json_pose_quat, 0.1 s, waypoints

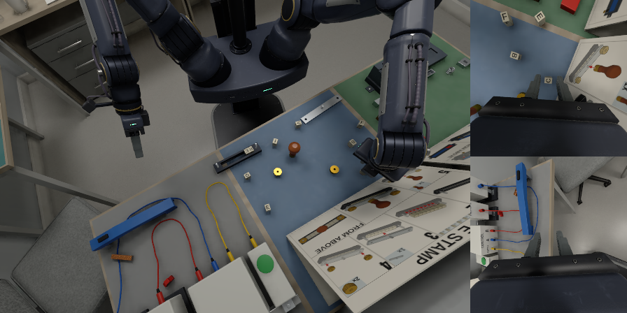R 397 -383 130, 53 -24 -81, -82 -37 -43, 32. L 569 260 59, -16 25 -96, 84 55 0, 32. Camera 734 -87 705, -40 -3 -92, 18 98 -12
{"right": {"position": [0.397, -0.383, 0.130], "rotation": [0.061, -0.773, 0.556, -0.300], "gripper": 0.032}, "left": {"position": [0.569, 0.260, 0.059], "rotation": [0.131, -0.471, -0.869, -0.072], "gripper": 0.032}}

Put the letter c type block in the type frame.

{"right": {"position": [0.397, -0.384, 0.129], "rotation": [0.060, -0.772, 0.558, -0.299]}, "left": {"position": [0.570, 0.259, 0.039], "rotation": [0.130, -0.467, -0.871, -0.072]}}
